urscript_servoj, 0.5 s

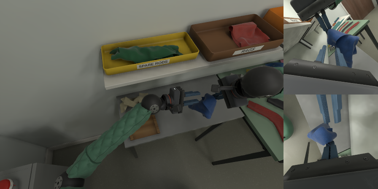R joints 97 49 -78 129 84 -97 -13, 637 -149 251, 35 0 -94, 94 2 35, 2. L joints 55 37 -53 118 109 -37 -95, 664 -78 227, 0 -100 -10, -50 8 -86, 30. Torso joints 505. Base. Camera 417 211 748, 52 -9 -85, -21 -98 -3
servoj([1.7007, 0.8591, -1.3621, 2.2495, 1.4729, -1.6854, -0.2211]) # right
rq_move(251) # right
servoj([0.9673, 0.6429, -0.9218, 2.0660, 1.9071, -0.6400, -1.6578]) # left
rq_move(186) # left
set_torso([0.505])
set_base([0.000, 0.000, 0.0000])

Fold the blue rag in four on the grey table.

servoj([1.7006, 0.8596, -1.3621, 2.2506, 1.4714, -1.6847, -0.2210]) # right
rq_move(255) # right
servoj([1.0014, 0.5996, -0.9704, 2.0494, 1.8534, -0.6061, -1.6134]) # left
set_base([0.000, 0.000, 0.0002])
